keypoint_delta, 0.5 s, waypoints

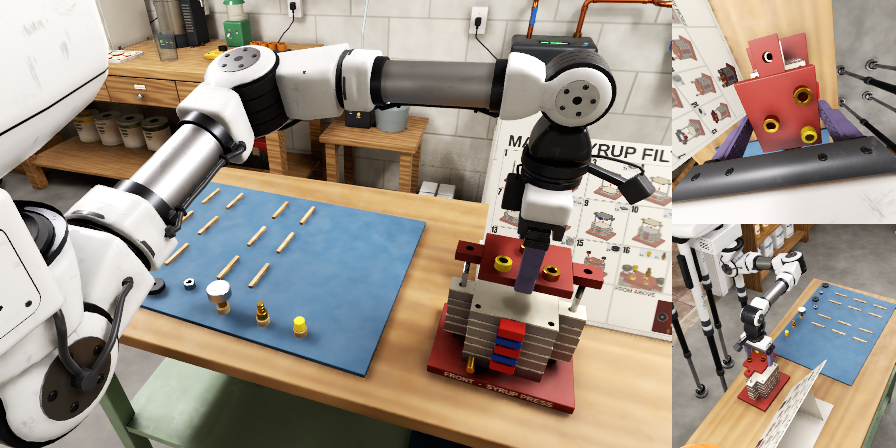R 237 370 444, 0 100 1, -37 1 -93, 90. Base. Camera 567, -2 57 82, 100 3 0

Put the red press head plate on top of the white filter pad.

R499506500496500489505500511 B500500500
